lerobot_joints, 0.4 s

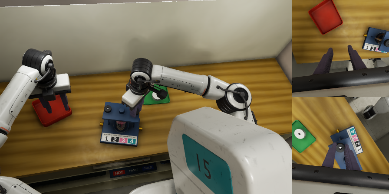R joints 106 0 -90 70 -75 96 -151, 464 54 175, 0 0 -100, -67 74 0, 25. L joints 129 49 -119 83 -66 95 -148, 496 341 215, 0 0 -100, 6 -100 0, 48. Torso joints 337. Camera 43 187 990, 50 -19 -85, -19 -98 11
{"right_j1.pos": 106.4, "right_j2.pos": -0.1, "right_j3.pos": -89.8, "right_j4.pos": 70.0, "right_j5.pos": -74.6, "right_j6.pos": 95.8, "right_j7.pos": -151.1, "right_grip.pos": 20, "left_j1.pos": 129.1, "left_j2.pos": 49.4, "left_j3.pos": -119.2, "left_j4.pos": 82.9, "left_j5.pos": -66.3, "left_j6.pos": 95.0, "left_j7.pos": -148.1, "left_grip.pos": 38, "t1.pos": 337.3}

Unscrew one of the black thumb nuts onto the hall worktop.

{"right_j1.pos": 106.3, "right_j2.pos": -0.1, "right_j3.pos": -89.7, "right_j4.pos": 70.0, "right_j5.pos": -74.6, "right_j6.pos": 95.8, "right_j7.pos": -151.0, "right_grip.pos": 32, "left_j1.pos": 129.0, "left_j2.pos": 49.5, "left_j3.pos": -119.2, "left_j4.pos": 83.0, "left_j5.pos": -66.3, "left_j6.pos": 94.9, "left_j7.pos": -148.0, "left_grip.pos": 38, "t1.pos": 337.7}
